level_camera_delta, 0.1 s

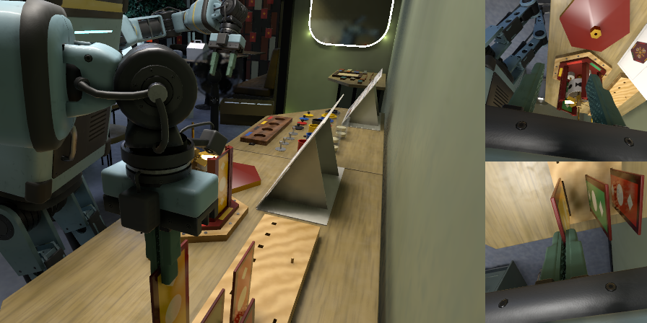R -78 262 317, 0 100 0, 93 0 -37, 3. L -65 148 1160, -17 91 -39, 91 -1 -41, 50. Base. Camera 468, 2 37 93, 100 -4 0

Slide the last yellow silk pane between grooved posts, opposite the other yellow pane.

R490474540500500500497 L500500500 B500500500
